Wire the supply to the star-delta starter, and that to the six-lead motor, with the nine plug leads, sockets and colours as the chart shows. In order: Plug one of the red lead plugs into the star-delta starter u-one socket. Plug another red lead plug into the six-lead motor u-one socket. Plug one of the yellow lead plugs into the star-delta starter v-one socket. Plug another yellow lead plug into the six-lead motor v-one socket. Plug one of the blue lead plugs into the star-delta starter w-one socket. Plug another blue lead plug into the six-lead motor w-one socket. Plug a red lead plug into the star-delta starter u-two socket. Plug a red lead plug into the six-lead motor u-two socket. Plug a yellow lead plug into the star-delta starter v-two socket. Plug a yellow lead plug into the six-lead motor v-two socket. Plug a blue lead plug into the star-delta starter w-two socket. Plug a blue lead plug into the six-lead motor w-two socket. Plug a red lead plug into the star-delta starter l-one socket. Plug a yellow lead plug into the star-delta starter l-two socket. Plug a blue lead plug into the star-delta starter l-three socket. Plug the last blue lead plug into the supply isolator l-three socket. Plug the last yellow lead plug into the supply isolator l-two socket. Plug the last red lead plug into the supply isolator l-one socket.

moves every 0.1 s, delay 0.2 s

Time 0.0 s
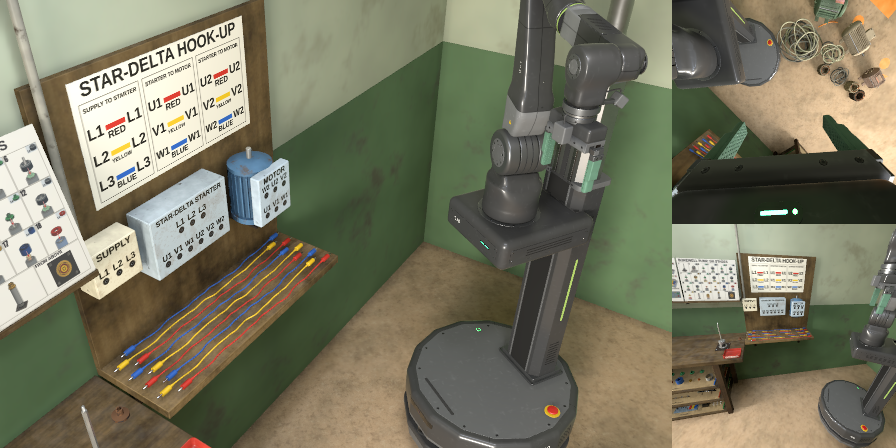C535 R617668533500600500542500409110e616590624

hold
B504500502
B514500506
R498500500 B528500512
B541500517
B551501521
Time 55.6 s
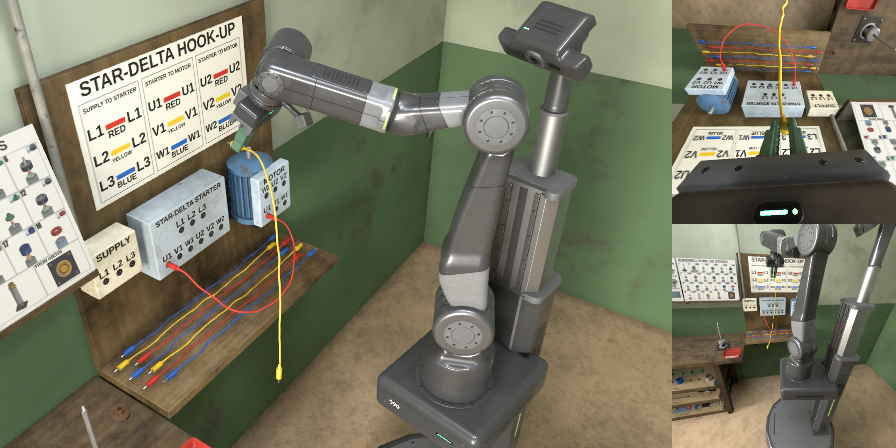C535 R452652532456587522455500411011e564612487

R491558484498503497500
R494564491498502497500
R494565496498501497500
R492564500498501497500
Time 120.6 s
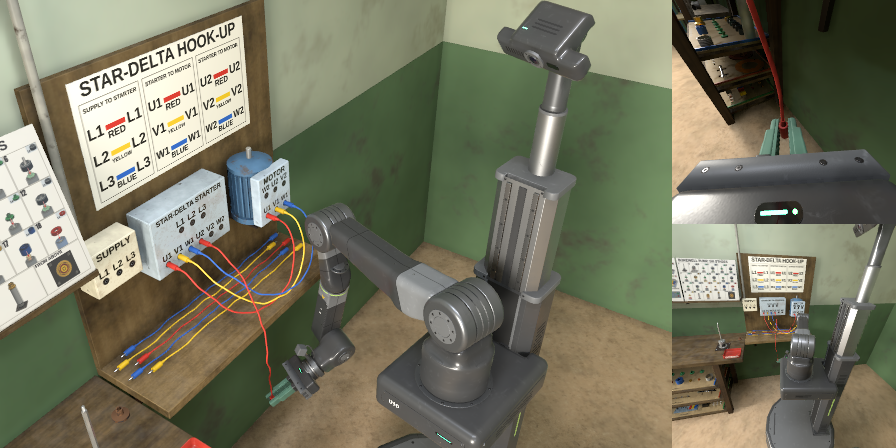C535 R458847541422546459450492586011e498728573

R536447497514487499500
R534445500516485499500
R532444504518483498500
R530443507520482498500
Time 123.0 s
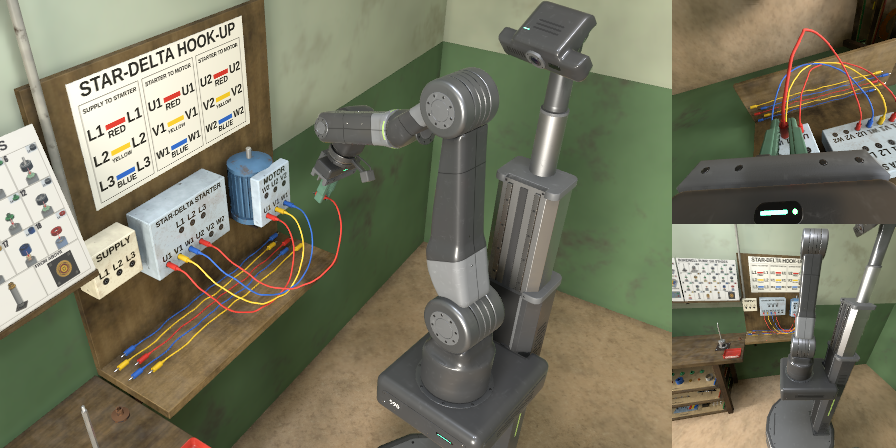C535 R490713583465592517436490424011e552614501

R469514520507495501500
R477511514504497501500
R485508509
R491505505
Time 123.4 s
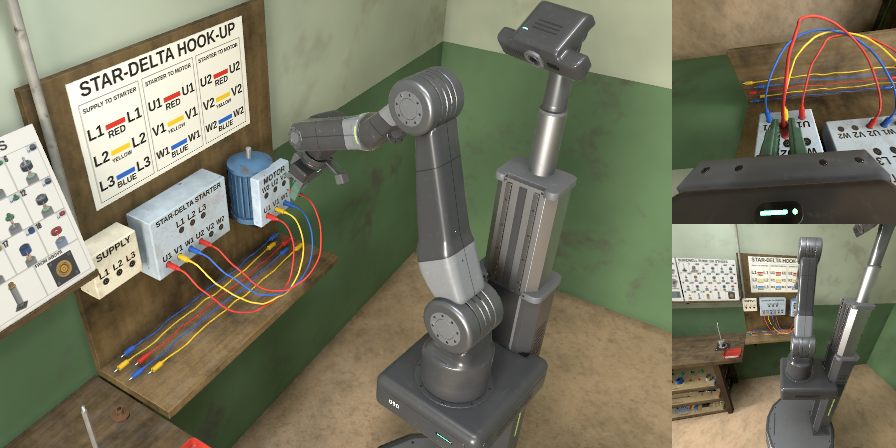C535 R474718594464590524444500417011e540618511

R494503503
hold
hold
hold
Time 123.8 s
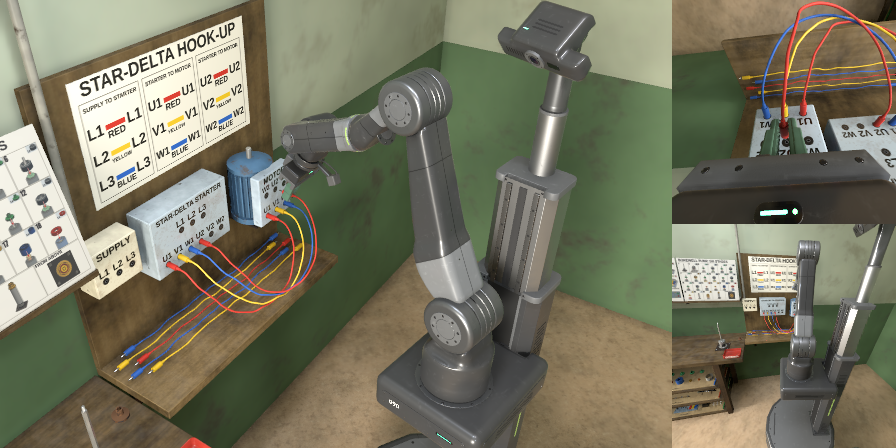C535 R470721596463590524444500417011e536620515

hold
R498499500
R495499502
R493500503
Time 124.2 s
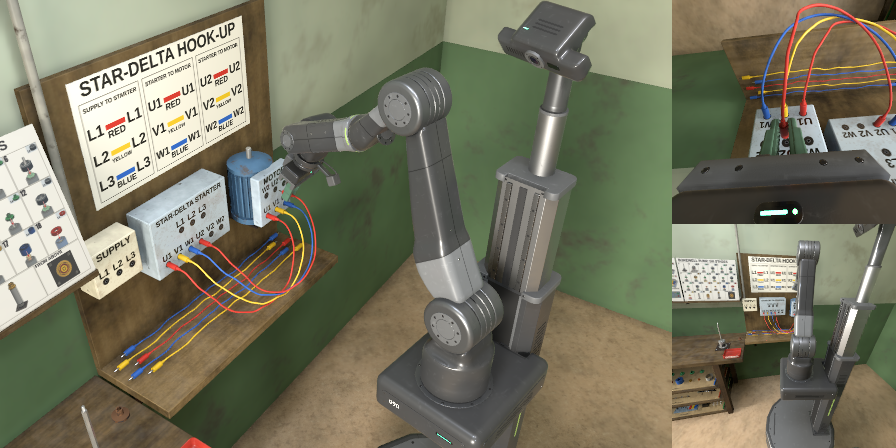C535 R470721596463590524444500417011e536620515

R493500503
R493499503
R493499504
R492499505
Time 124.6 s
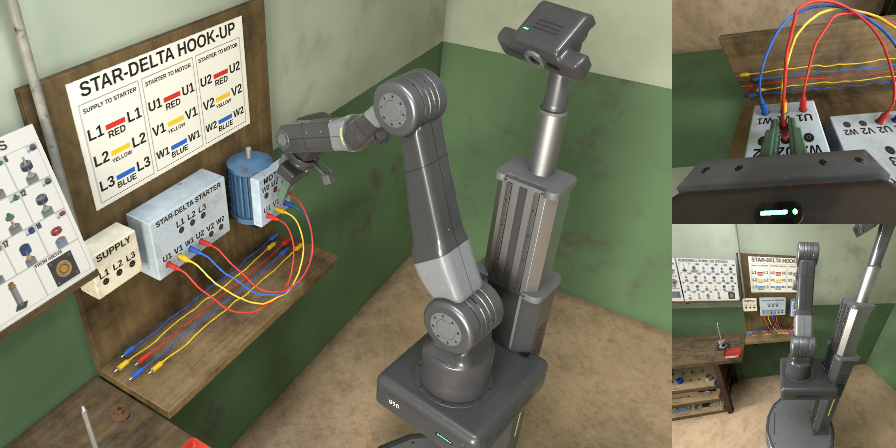C535 R467721598463590524444500417011e534621517

R492499505
R491499505
R492499505
hold
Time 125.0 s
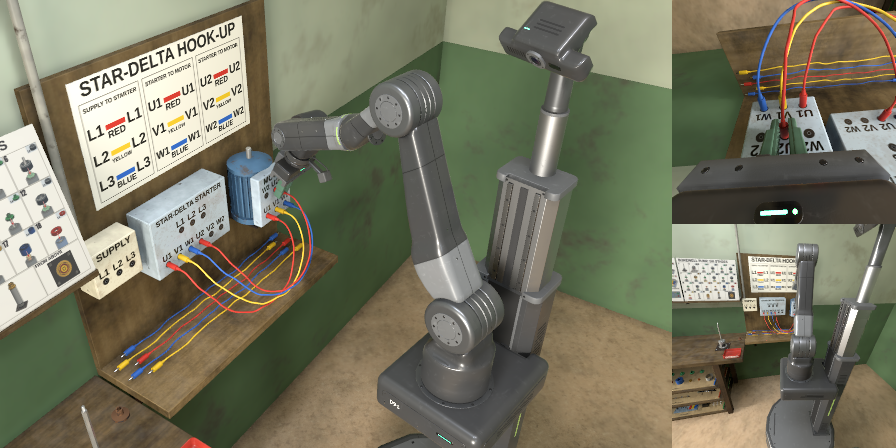C535 R465721599464590524444500417011e532622519

hold
R496499502
R499499500502500501515
R499499500501500501508
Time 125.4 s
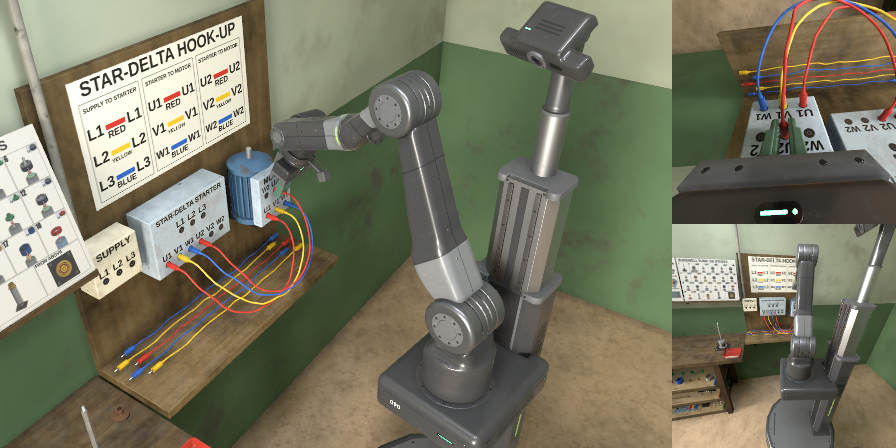C535 R465721599464590523444500417011e531622519

R499499499
R499499500501500501500
R501499499
R503494497
